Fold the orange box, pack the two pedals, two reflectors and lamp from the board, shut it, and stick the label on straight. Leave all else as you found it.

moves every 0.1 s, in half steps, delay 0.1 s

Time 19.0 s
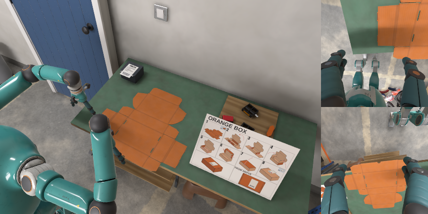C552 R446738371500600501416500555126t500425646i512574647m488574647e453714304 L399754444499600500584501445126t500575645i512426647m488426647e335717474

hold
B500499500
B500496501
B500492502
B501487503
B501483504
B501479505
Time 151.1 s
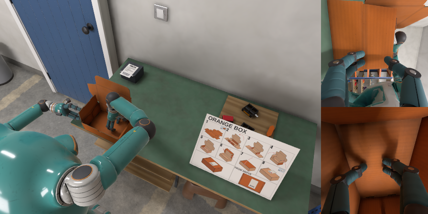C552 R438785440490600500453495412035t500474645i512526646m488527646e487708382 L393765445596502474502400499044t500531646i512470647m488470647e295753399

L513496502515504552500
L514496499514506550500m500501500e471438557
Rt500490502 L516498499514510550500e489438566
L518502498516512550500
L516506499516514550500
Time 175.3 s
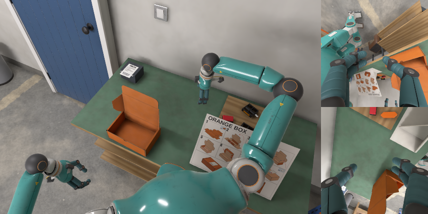C552 R552715440497599516504516401081t500450645i512549647m488548647e613650386 L424745345548587515470500595036t500527646i512474646m488474646e387722267

B497483512
B497485511
B498488509
B498491508
B499493506
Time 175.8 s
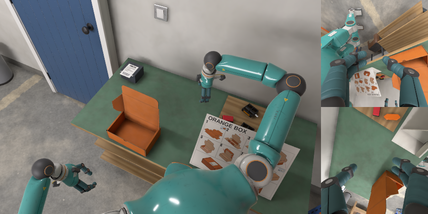C552 R554715442497599516508516402081t500450645i512549647m488548647e616650390 L430745342547587517466500594036t500527646i512474646m488474646e395722263

B499495504
hold
hold
hold
hold
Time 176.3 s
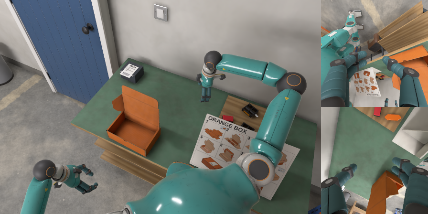C552 R553715442497599516509516402081t500450645i512549647m488548647e617650391 L430745342547587517466500594036t500527646i512474646m488474646e397722262

hold
hold
R498514500498500500500e504528511 L500512500498500500500e495492495
R498538502496500499500e510572529 L500532498496500499500e488488490
R501558504e516604538 L500548498e485496489
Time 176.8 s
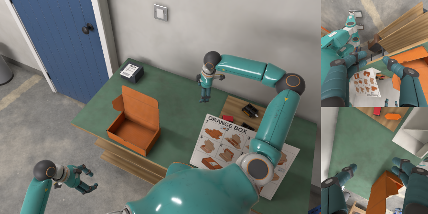C552 R553719442497599514509515401081t500450645i512549647m488548647e618657394 L430748341547587516466502594036t500527646i512474646m488474646e396720262

R500554502e517612533 L500550502e487508488
R502536500e517602525 L500540502e492514491
R502524498504500501500e512586518 L500530500504500501500e494518493
Re506578517 L498518500504500501500e495522495
R500496498502500502500e501556514 L498502502e495514497
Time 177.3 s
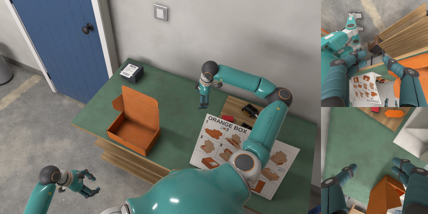C552 R554729442497599515509516402081t500450645i512549647m488548647e621684401 L431759341547587517466501594036t500527646i512474646m488474646e394724259

Le498502500
hold
L500504498500500500500
hold
R514508507500506500500
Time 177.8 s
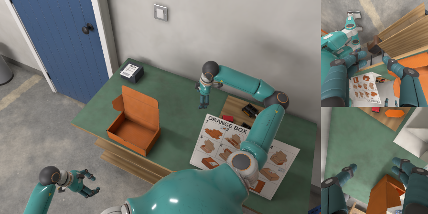C552 R554728442496599516509516402081t500450645i512549647m488548647e621686401 L430758342547587517466500594036t500527646i512474646m488474646e393725259

R554528526496522501500
R593548544492538502500
R609556553492544502500
R609556553492544502500
R609556553492544502500
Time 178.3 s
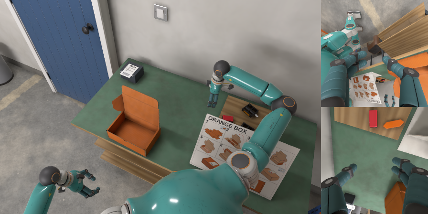C552 R576739453499599511477510403081t500450645i512549647m488548647e630688395 L430758342547587517466500594036t500527646i512474646m488474646e393725259

R610554551494544501500
R614554546494544501500
R616552538494542501500
R619550531494538501500
R621546522496534501500
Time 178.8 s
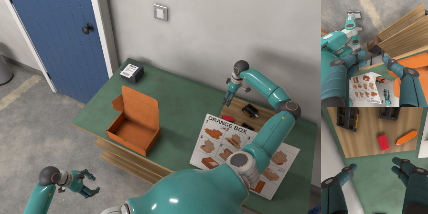C552 R607753464500600504442503419081t500450645i512549647m488548647e634692392 L430758342547587517466500594036t500527646i512474646m488474646e393725259

R625544513496530501500
R627540505496528499500
R627538501496528499500
R610534500498524500500
R563520499
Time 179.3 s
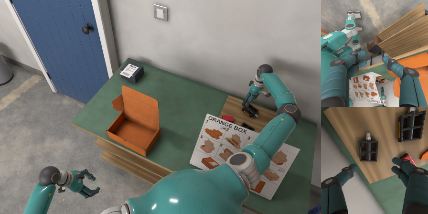C552 R640764466500600500423500437081t500450645i512549647m488548647e635697392 L430758342547587517466500594036t500527646i512474646m488474646e393725259

R518506500500504498500
hold
hold
hold
hold
R500498500
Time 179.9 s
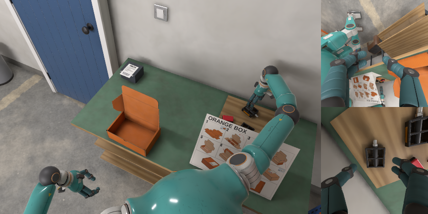C552 R643765466500600500421500438081t500450645i512549647m488548647e635698392 L430758342547587517466500594036t500527646i512474646m488474646e393725259

hold
hold
hold
Re498490500
hold
Re496486503
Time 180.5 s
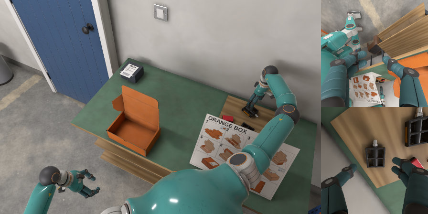C552 R643764466501600500421500438081t500450645i512549647m488548647e634697392 L430758342547587517466500594036t500527646i512474646m488474646e393725259

Re494478501
hold
Re495484503
Re493480504
hold
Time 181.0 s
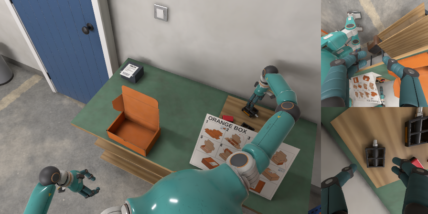C552 R643764466500600500421500438081t500450645i512549647m488548647e633692393 L430758342547587517466500594036t500527646i512474646m488474646e393725259

Re495486505
Re491482506
hold
Re493484504
Re489484506 Le498502500
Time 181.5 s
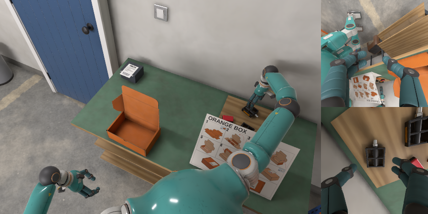C552 R643764466500600500421500438081t500450645i512549647m488548647e631689394 L430758342547587517466500594036t500527646i512474646m488474646e394724259

hold
hold
hold
hold
hold
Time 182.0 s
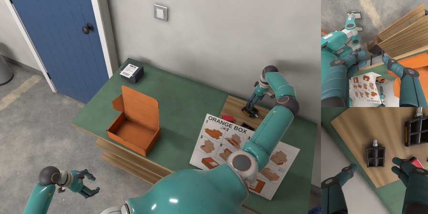C552 R643764466500600500421500438081t500450645i512549647m488548647e630687395 L430758342547587517466500594036t500527646i512474646m488474646e393724259

R494526501500502502500
R490552502
R494564501500502500500
R496562503
R500558500
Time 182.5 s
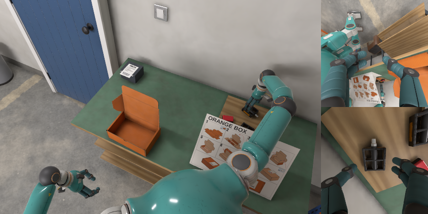C552 R641775466500600500421500439081t500450645i512549647m488548647e628692397 L430758342547587517466500594036t500527646i512474646m488474646e393724259

R500548500
R502526500
hold
hold
R500500500
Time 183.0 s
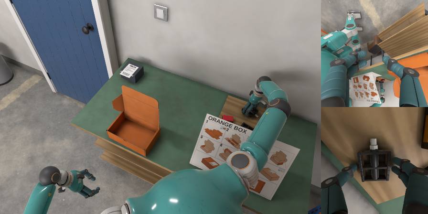C552 R641783466500600500421500439081t500450645i512549647m488548647e627696399 L430758342547587517466500594036t500527646i512474646m488474646e393724259

Rt500504501i500496500m500496500
Rt500505501
Rt500505500i500495500m500496500
Ri500495500m500495500
Ri500495500m500495500
Rt500501500i500495500m500495500
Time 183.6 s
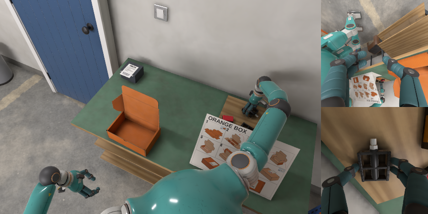C552 R641783466500600500421500439069t500456645i512542647m488542647e627696399 L430758342547587517466500594036t500527646i512474646m488474646e393724259

Rt500504500i500495500m500495500
Rt500505500i500495500m500495500
Rt500500499i500500499m500495500
Rt500509499i500493499m500493499
Rt500521497i500485498m500485498
Rt500530493i500478496m500479495
R500496500
R500476500t500530493i500477496m500477495
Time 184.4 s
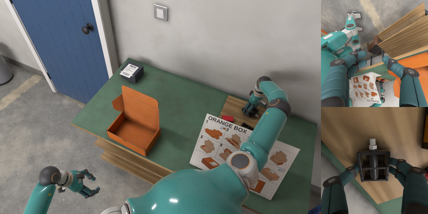C552 R641783466500600500421500439062t500459645i512538646m488538647e627696399 L430758342547587517466500594036t500527646i512474646m488474646e393724259

R498450500t500529493
R488430502500498500500 L500500500
R477424507500494500500
R452436516500488500500
R431454524500484500500e479476517
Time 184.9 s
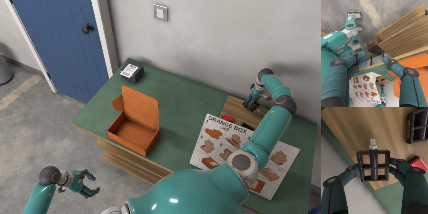C552 R636767468500600500423500436062t500459645i512538646m488538647e628688396 L430758342547587517466500594036t500527646i512474646m488474646e393724259

R420466529500480500500e470484522
R424472526500480500500e470488522
R452486514498488500500e480496514
R483492506e491496506
hold
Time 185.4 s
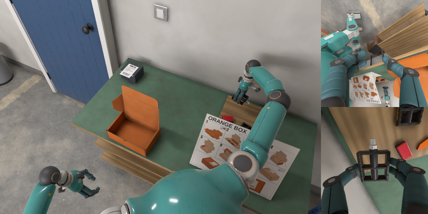C552 R621761473500600499432500427062t500459645i512538646m488538647e622685400 L430758342547587517466500594036t500527646i512474646m488474646e393724259

hold
B500501499
B502504493
B507510481
B512518468
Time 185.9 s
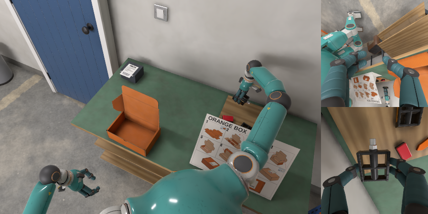C552 R624761471499600500430499428062t500459645i512538646m488538647e623685399 L430758344547587516468500595036t500527646i512474646m488474646e390724263

B516524456
B518529448
B520531442
B521532440
B521531443
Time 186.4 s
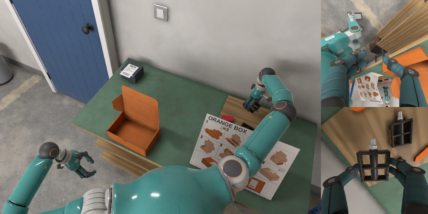C552 R638761454500600500418500443062t500459645i512538646m488538647e623685383 L423758367549587507487500599036t500527646i512474646m488474646e369724295

B519528448
B516523456
B511517467
B507511480
hold
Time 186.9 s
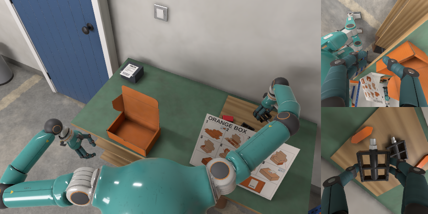C552 R646761440500600500410500456062t500459645i512538646m488538647e621685372 L421758386550587499502500600036t500527646i512474646m488474646e357724322

hold
hold
hold
hold
R444500507500492500500
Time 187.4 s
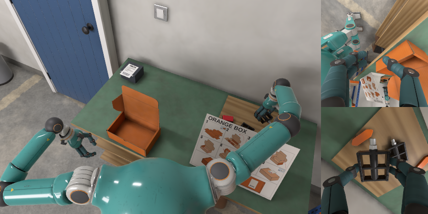C552 R646761440500600500410500456062t500459645i512538646m488538647e621685372 L421758386550587499502500600036t500527646i512474646m488474646e357724322

R393500516500486500500
R369498518500482500500
R369500518500482500500
R369502518500482500500
R371500518500484500500e472486532
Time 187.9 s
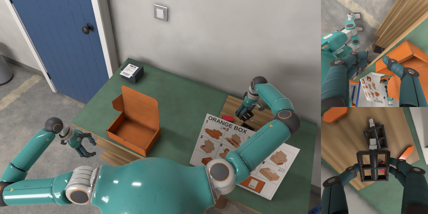C552 R614762445500600500418500443062t500459645i512538646m488538647e619681374 L421758386550587499502500600036t500527646i512474646m488474646e357724322

R371500518500484500500e465484538
R371500518500482500500e460488543
R371500518500482500500e454492546
R371500516500482500500e448492547
R371502508500482500500e448494545
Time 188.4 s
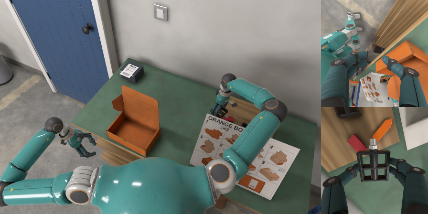C552 R579762449501600500428500430062t500459645i512538646m488538647e607678386 L421758386550587499502500600036t500527646i512474646m488474646e357724322

R371500498500484502500e447494541
R374500481500484502500e450492535
R376500464500484500500e453486528
R385498446500488500500
R395498427500490500500
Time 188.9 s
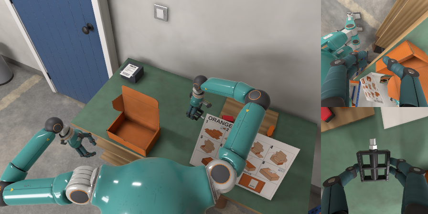C552 R546762443501600500439500421062t500459645i512538646m488538647e594675394 L421758386550587499502500600036t500527646i512474646m488474646e357724322

R409496412500492502500
R420496400500494502500
R431496392500494500500e478472500
R438496386e470470502
R444496383498498500500e466470503
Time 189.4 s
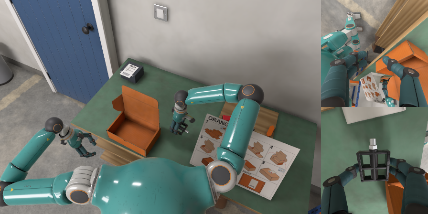C552 R524761416501600501444501417062t500459645i512538646m488538647e587668395 L421758386550587499502500600036t500527646i512474646m488474646e357724322

R444494383
R442496385498498500500
R435496393
R415498423500494500500
R397500466500490500500e389496518
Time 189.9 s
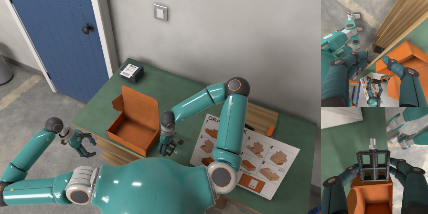C552 R506760388501600501446501416062t500459645i512538646m488538647e568663399 L421758386550587499502500600036t500527646i512474646m488474646e357724322

R392502522498490500500
R399504567498490502500
R413506593498492502500
R423506603
R435504613500502500500
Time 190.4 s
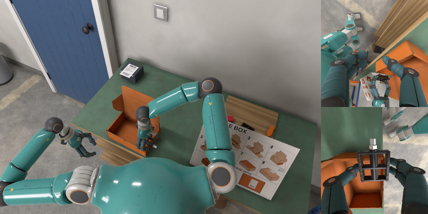C552 R481762404501600500453500412062t500459645i512538646m488538647e548671404 L421758386550587499502500600036t500527646i512474646m488474646e357724322

R447502611500504500500
R472500571502504502500
R491500526
hold
hold
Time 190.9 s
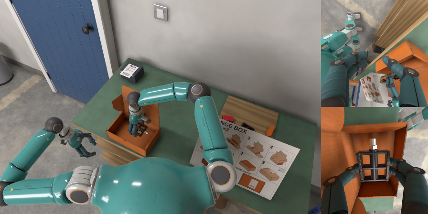C552 R474762419500600500450500413062t500459645i512538646m488538647e542677405 L421758386550587499502500600036t500527646i512474646m488474646e357724322

hold
hold
R502534502
R503572504
R508590498
R509580496
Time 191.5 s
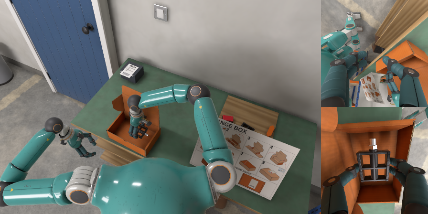C552 R474772420500600500450500413062t500459645i512538646m488538647e541684406 L421758386550587499502500600036t500527646i512474646m488474646e357724322

R509562494
R504540497
R500520500
hold
hold
